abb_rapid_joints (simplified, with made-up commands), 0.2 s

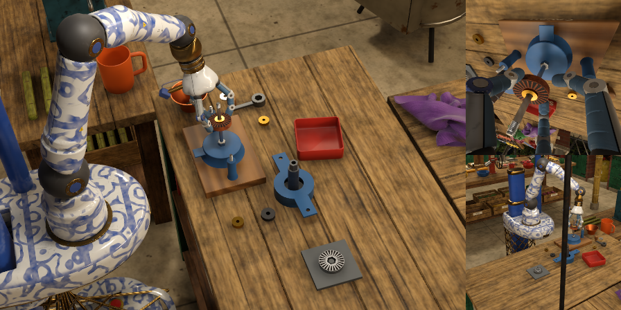R joints -21 15 14 113 -28 56 -10, 438 148 936, 18 -28 -94, 50 85 -15, 51, tips 0 -40 146, 20 11 143, -32 20 146. Torso joints 464. Base. Camera 179 -1192 2295, 15 66 -74, 96 -27 -5
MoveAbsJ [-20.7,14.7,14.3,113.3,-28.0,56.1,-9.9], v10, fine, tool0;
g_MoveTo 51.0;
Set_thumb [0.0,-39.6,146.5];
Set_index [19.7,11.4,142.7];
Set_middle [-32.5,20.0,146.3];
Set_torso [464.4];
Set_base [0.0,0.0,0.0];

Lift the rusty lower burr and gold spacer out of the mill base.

MoveAbsJ [-20.1,11.6,14.9,110.1,-25.7,61.8,-13.4], v200, fine, tool0;
g_MoveTo 36.7;
Set_thumb [0.0,-28.1,144.0];
Set_index [20.1,11.8,142.7];
Set_middle [-24.0,5.5,142.7];
Set_base [0.0,-0.1,0.0];
